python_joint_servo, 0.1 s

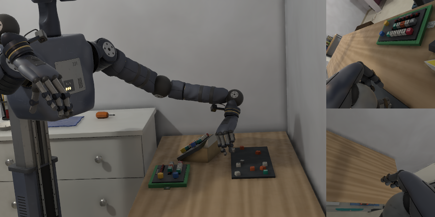R joints 36 100 -15 117 -88 72 -155, 436 -427 442, 0 0 -100, 100 0 0, 96, tips 15 -12 123, 21 106 124, 4 106 125, -13 107 122, -28 104 102. L joints 23 56 -18 58 96 -90 -123, 455 495 71, 19 -3 -98, 15 99 -1, 12, tips 15 -28 125, 15 -65 126, 7 -43 75, -10 -40 66, -21 -39 60. Torso joints 793. Base. Camera 1296 -1282 675, -53 83 -21, 85 52 -7
right.servo_j([0.636, 1.747, -0.255, 2.041, -1.529, 1.256, -2.699])
right.gripper.move(0.096)
right.move_thumb(0.015, -0.012, 0.123)
right.move_index(0.021, 0.106, 0.124)
right.move_middle(0.004, 0.106, 0.125)
right.move_ring(-0.013, 0.107, 0.122)
right.move_little(-0.028, 0.104, 0.102)
left.servo_j([0.399, 0.972, -0.309, 1.005, 1.684, -1.569, -2.147])
left.gripper.move(0.012)
left.move_thumb(0.015, -0.028, 0.125)
left.move_index(0.015, -0.065, 0.126)
left.move_middle(0.007, -0.043, 0.075)
left.move_ring(-0.010, -0.040, 0.066)
left.move_little(-0.021, -0.039, 0.060)
torso.move(0.793)
base.move(0.000, 0.000, 0.000)

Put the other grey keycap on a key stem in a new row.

right.servo_j([0.636, 1.747, -0.256, 2.040, -1.529, 1.255, -2.700])
left.servo_j([0.502, 0.925, -0.291, 0.800, 1.648, -1.490, -2.159])
left.gripper.move(0.011)
left.move_index(0.015, -0.065, 0.125)
left.move_ring(-0.011, -0.040, 0.066)
